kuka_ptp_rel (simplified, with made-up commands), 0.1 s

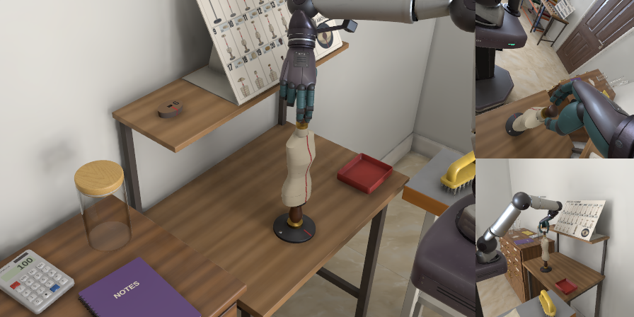R joints 38 44 59 74 -2 94 -109, 503 40 359, 0 0 -100, -58 81 0, 35, tips 16 22 124, 24 72 126, 6 72 125, -10 41 66, -21 39 59. Torso joints 665. Base. Camera -146 976 1070, 54 -59 -60, -74 -67 0

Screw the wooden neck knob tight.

PTP_REL {A1 -0.03, A2 0.05, A3 0.01, A4 -0.05, A5 -0.03, A6 0.02, A7 0.03}
GRIP(30.7)
SET_thumb({thumb_x -1.1, thumb_y 4.8, thumb_z 0.0})
SET_index({index_x 0.5, index_y -4.5, index_z 0.0})
SET_middle({middle_x -0.1, middle_y -3.6, middle_z 0.0})
